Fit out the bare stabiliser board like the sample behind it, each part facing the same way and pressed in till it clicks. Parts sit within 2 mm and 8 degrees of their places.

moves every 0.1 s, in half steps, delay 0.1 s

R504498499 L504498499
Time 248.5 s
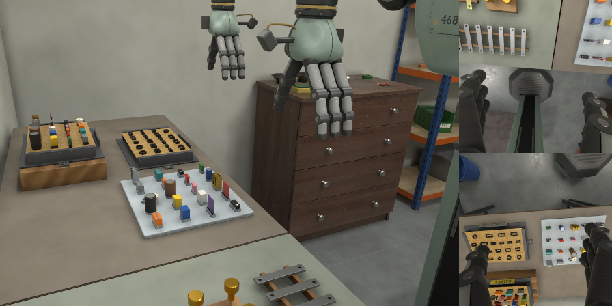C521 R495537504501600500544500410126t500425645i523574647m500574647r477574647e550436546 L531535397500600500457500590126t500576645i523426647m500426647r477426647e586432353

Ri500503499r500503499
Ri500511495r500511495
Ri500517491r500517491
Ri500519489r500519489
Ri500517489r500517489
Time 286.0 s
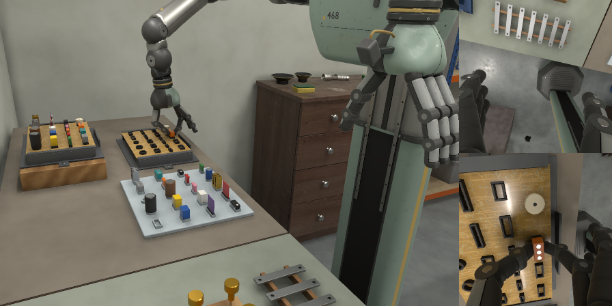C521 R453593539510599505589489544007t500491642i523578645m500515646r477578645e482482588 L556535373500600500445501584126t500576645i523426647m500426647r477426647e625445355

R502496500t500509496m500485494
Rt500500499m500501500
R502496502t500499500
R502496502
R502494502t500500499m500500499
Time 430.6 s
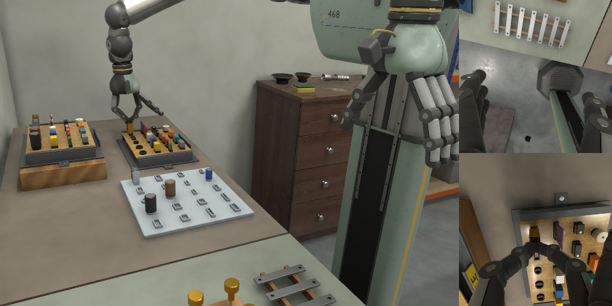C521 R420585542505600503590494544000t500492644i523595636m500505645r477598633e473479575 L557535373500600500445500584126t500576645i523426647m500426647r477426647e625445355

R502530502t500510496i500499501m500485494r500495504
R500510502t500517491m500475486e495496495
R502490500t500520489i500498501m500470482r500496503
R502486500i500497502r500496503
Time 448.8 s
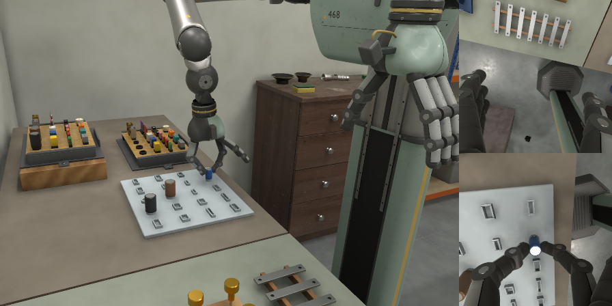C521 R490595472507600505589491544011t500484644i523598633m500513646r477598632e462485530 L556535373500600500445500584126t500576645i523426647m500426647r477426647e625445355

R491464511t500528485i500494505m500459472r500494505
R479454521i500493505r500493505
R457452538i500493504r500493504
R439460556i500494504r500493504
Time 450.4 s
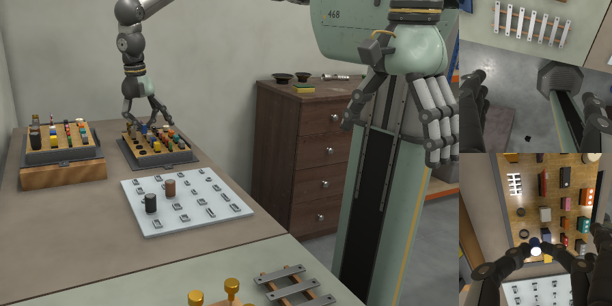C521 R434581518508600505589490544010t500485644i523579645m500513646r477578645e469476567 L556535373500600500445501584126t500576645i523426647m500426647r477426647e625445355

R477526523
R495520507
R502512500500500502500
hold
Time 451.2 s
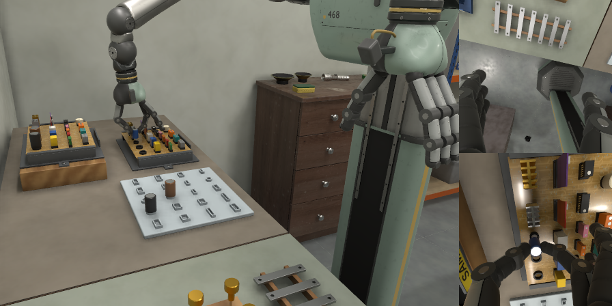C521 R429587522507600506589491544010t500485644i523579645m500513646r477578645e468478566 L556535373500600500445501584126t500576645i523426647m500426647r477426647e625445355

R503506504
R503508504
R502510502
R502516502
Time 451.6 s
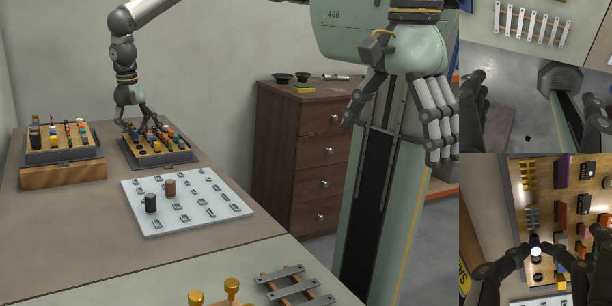C521 R430589523507600506589491544010t500485644i523579645m500513646r477578645e468479566 L556535373500600500445501584126t500576645i523426647m500426647r477426647e625445355

R502524502
R500528502
R500530502
R502512502
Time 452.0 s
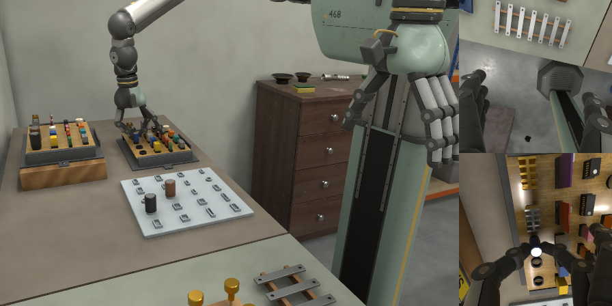C521 R430591522507600506589491544010t500486643i523579645m500514646r477578645e468480565 L557535373500600500445500584126t500576645i523426647m500426647r477426647e625445355

R502500502t500526486i500499501m500458473
R502498502
hold
hold
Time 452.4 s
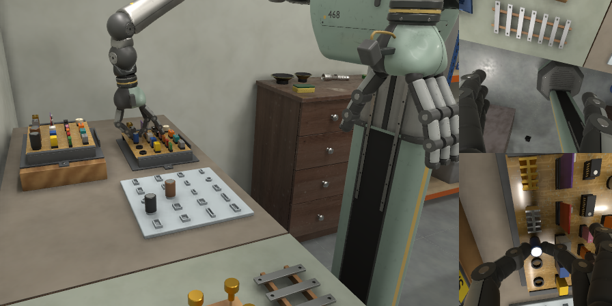C521 R429591522508600506589491544010t500486643i523578645m500514646r477578645e468480565 L556535373500600500445501584126t500576645i523426647m500426647r477426647e625445355

hold
Rt500521490m500467481
R502502500t500507497m500488495
Rt500499500m500500501
Rm500500501
R502500502t500499500m500500499
R502496502m500500499
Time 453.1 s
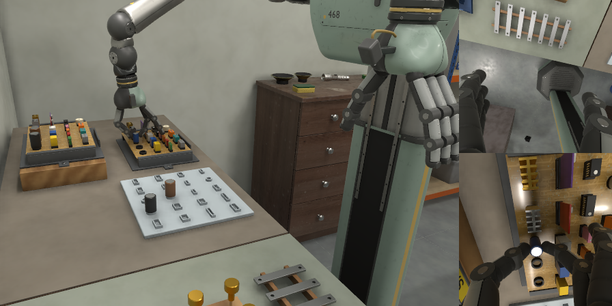C521 R429591522507600506589491544014t500484644i523578646m500516647r477578645e468480565 L556535373500600500445500584126t500576645i523426647m500426647r477426647e625445355

R504488499t500497500m500502499
R504478497t500492500i500508496m500507499r500508496
R510468485t500486501i500514492m500511500r500514492
R520464469t500488501i500517489r500518489
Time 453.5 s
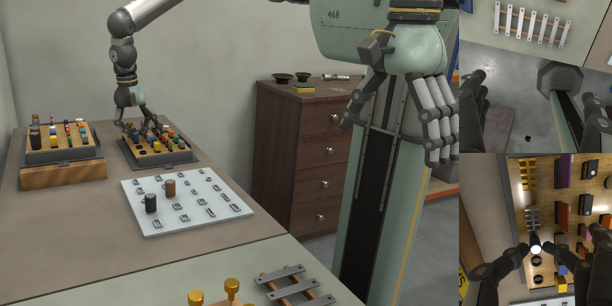C521 R430588522507600506589491544022t500480644i523581644m500519646r477582644e469478566 L556535373500600500445501584126t500576645i523426647m500426647r477426647e625445355

R531466445t500493501i500516489r500516489e491480479
R539472426i500512491r500511491
R543480416498500500500i500508494r500507494
R547486411
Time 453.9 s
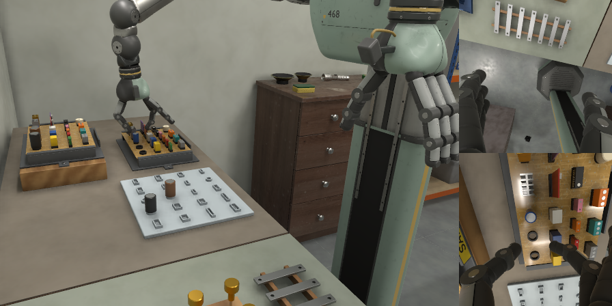C521 R436581509507600505589492544039t500471645i523599632m500527646r477599632e467475561 L556535373500600499445501584126t500576645i523426647m500426647r477426647e625444355

R549490411i500503498
R549492411500500502500
R547494411e483498436
R547496411498500500500e487496429
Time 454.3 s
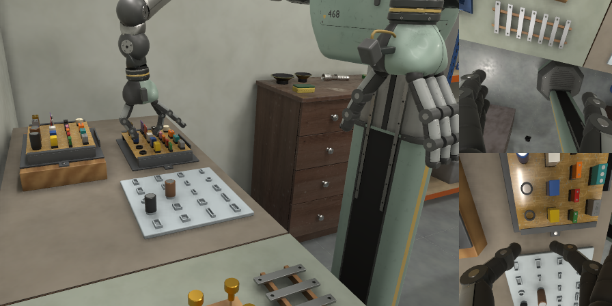C521 R447580490505600505589493544039t500471645i523602630m500527646r477602630e463475549 L556535373500600500445501584126t500576645i523426647m500426647r477426647e625445355

R547498409498500500500i500501499
R549502411498500502500
R549506409
R545508413
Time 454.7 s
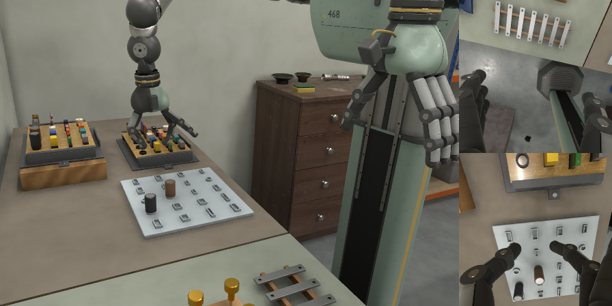C521 R457580470505600504590494544039t500471645i523601630m500527646r477602630e462476533 L556535373500600500445500584126t500576645i523426647m500426647r477426647e625445355

R545512413498500500500
R540516422498500502500
R534520435
R526524452e511514444
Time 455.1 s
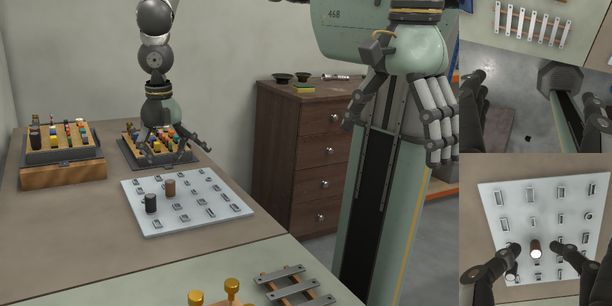C521 R467583452504600503590495544039t500471645i523601630m500527646r477602630e463480516 L556535373500600500445500584126t500576645i523426647m500426647r477426647e625445355

R515526476
R503524494
R501516504498500500500
hold
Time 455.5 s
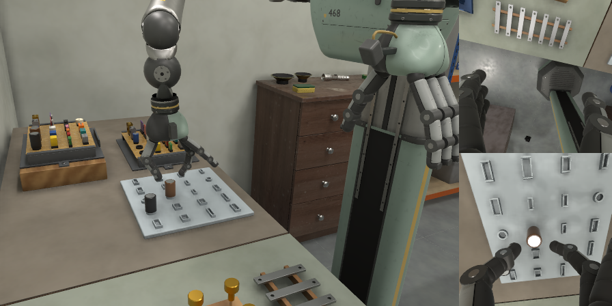C521 R470589447504600503590495544039t500471645i523601630m500527646r477602630e464483512 L556535373500600500445500584126t500576645i523426647m500426647r477426647e625444355

hold
hold
R500506500t500502500m500499500
R498514502t500505500m500496500
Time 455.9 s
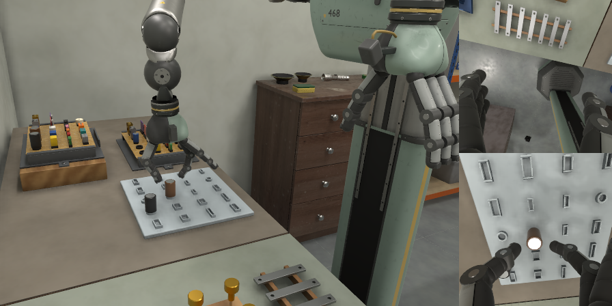C521 R470589447504600502590496544039t500471645i523601630m500527646r477602630e464483512 L556535373500600500445500584126t500576645i523426647m500426647r477426647e625444355

R499518504
R500516502t500505500m500496500
R502508502t500505500m500496500
R502502502t500505500m500496500
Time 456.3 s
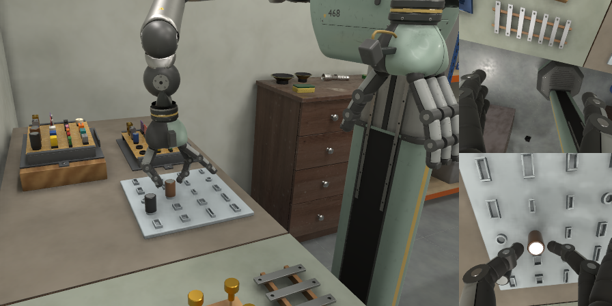C521 R469593447504600502590495544030t500476645i523601630m500523646r477602630e464485512 L556535373500600500445500584126t500576645i523426647m500426647r477426647e625444355

Rt500505500m500496500
Rt500505500m500496500
Rt500502500m500496500
Rt500504498i500501499m500493498
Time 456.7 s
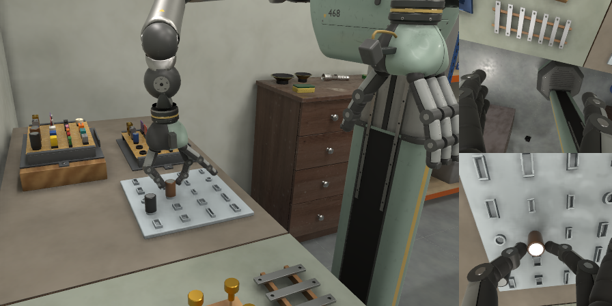C521 R470593447504600502590495544023t500480645i523601630m500520646r477602630e464485512 L556535373500600500445500584126t500576645i523426647m500426647r477426647e625444355

Rt500513495i500498501m500480492r500495504
R500490502t500523489i500496504m500466482r500494505
R501478504t500528485i500494505m500459475r500494505
R496462513t500528485i500494505r500494505
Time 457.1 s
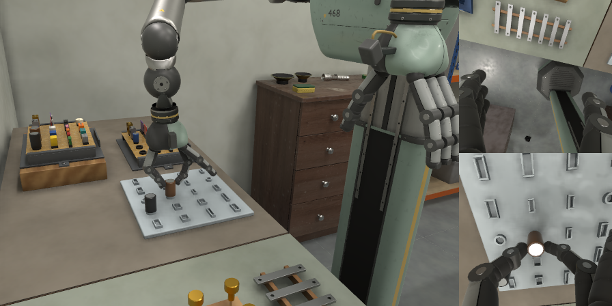C521 R469592447504600502590496544019t500481644i523597634m500518646r477598633e464484512 L556535373500600500445500584126t500576645i523426647m500426647r477426647e625444355

R491454527t500528485i500494504m500459475r500494505
R478454551t500528486i500495504r500493505
R467460573i500496503r500493504
R459466586i500495503r500496503
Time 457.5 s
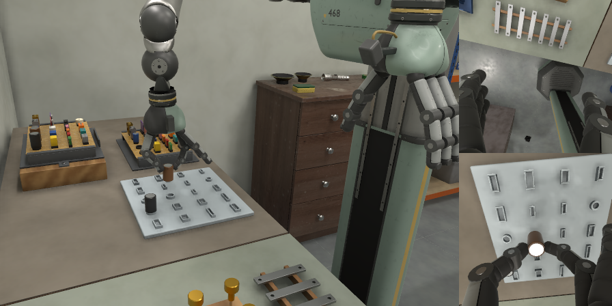C521 R466583455503600502590496544018t500482644i523591639m500518646r477591639e462478523 L556535373500600500445500584126t500576645i523426647m500426647r477426647e625444355

R455474591i500497502r500495503
R456482593r500494503e502482578
R456486595i500498501r500498501e506484578
R456488593i500499501r500498501e510490573
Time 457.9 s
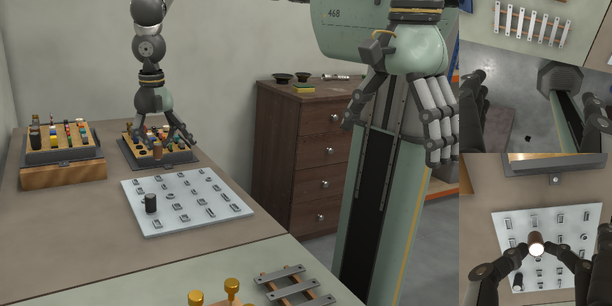C521 R455578474503600502590496544018t500482644i523588641m500518646r477584643e462474542 L556535373500600500445500584126t500576645i523426647m500426647r477426647e625445355

R456492593r500497501e512494573
R454498595e515500565
R456502593t500527486i500501499e516502560
R457508588i500502499r500496501e515504556
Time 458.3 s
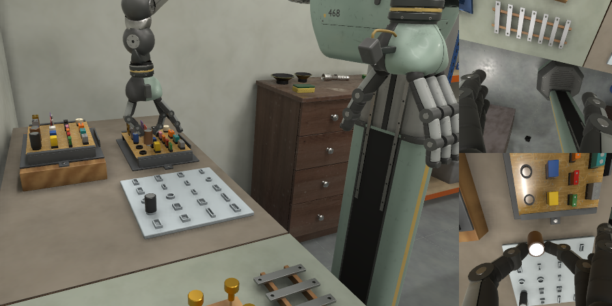C521 R444577494504600503590496544018t500482644i523587642m500518646r477581644e466474558 L556535373500600500445500584126t500576645i523426647m500426647r477426647e625445355

R458512582e514506547
R467522569i500499500r500498501e510510533
R478526547i500499500e506512513
R487524526
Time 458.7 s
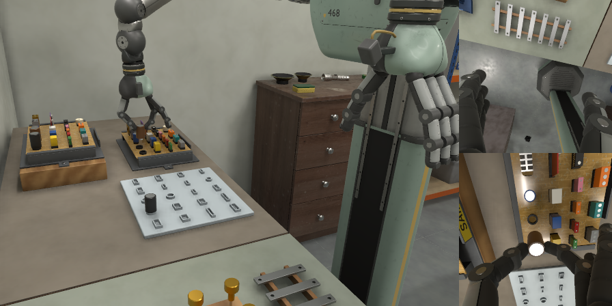C521 R436581510504600503590495544018t500482644i523587641m500518646r477578645e468476565 L556535373500600500445501584126t500576645i523426647m500426647r477426647e625445355

R497520508i500496502
R502510500
Ri500494503
hold
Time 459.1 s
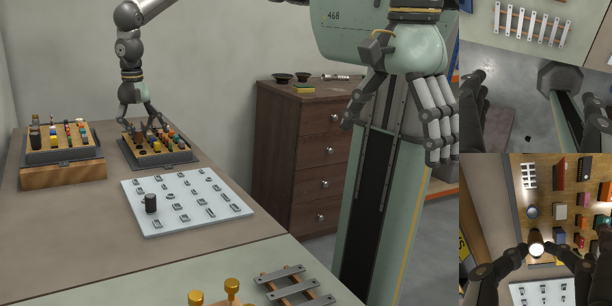C521 R435585512504600503590495544018t500482644i523584643m500518646r477578645e468477565 L556535373500600500445500584126t500576645i523426647m500426647r477426647e625445355

hold
Ri500497501m500459474
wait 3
R502500500
R500504500
R500510500
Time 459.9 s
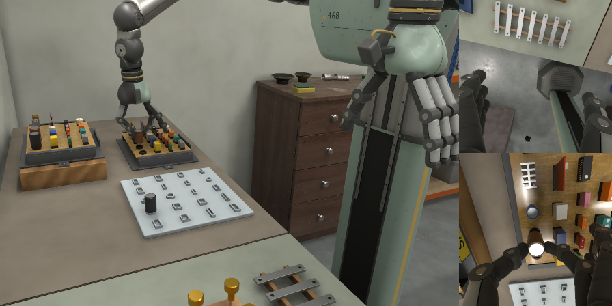C521 R435585512504600503590495544018t500482644i523578645m500518646r477578645e468477565 L556535373500600500445501584126t500576645i523426647m500426647r477426647e625445355

R502512500
R502518500
R502522502
R502530502
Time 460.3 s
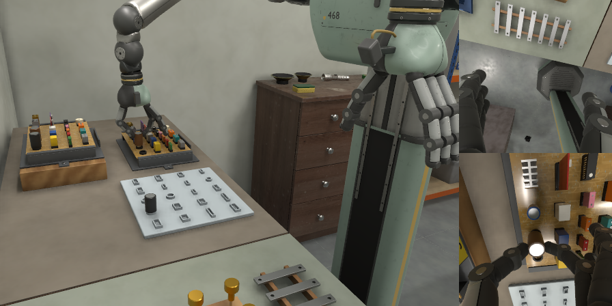C521 R435587511503600503590496544018t500483643i523578645m500519645r477578645e468478564 L556535373500600500445500584126t500576645i523426647m500426647r477426647e625445355

R500532502
R499518504
R501496504
R503494504
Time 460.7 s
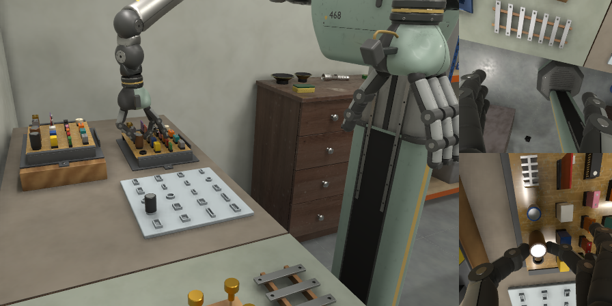C521 R434588511504600503590495544018t500484642i523578645m500520645r477578645e467479564 L556535373500600500445500584126t500576645i523426647m500426647r477426647e625445355

hold
Rt500526487i500499500m500458475
hold
Rt500520491m500467484
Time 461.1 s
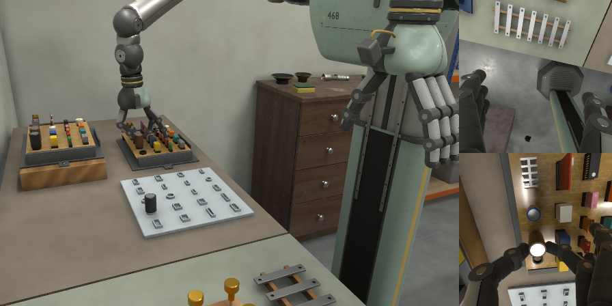C521 R435588512504600503590495544018t500484643i523577645m500519645r477578645e468479564 L556535373500600500445501584126t500576645i523426647m500426647r477426647e625445355

Rt500507497i500501500m500488496
R502498502t500499500m500500501
R502500502m500501500
Rt500499500
R502498500m500500499
R502496500t500498500m500502500
R502488502t500492501i500508496m500506500r500508496
R504478497t500489501i500514492m500507500r500514492
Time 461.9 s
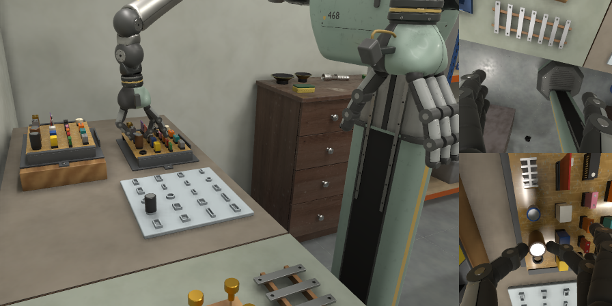C521 R434588512504600503590495544024t500481643i523579645m500523646r477578645e468478564 L556535373500600500445500584126t500576645i523426647m500426647r477426647e625445355

R508468483t500491501i500514492m500504500r500514492
R513466464t500495501i500513491r500513491
R522470439i500511492r500511493
R527476416i500509493r500510493e480484440
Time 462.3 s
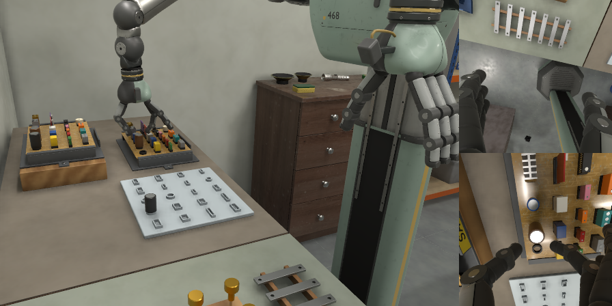C521 R436582507503600503590496544038t500472644i523594636m500528646r477594636e467476561 L556535374500600499445501584126t500576645i523426647m500426647r477426647e625445355

R532484407i500506495
R532488403r500503497
R533492401
R533494401i500501499r500501499
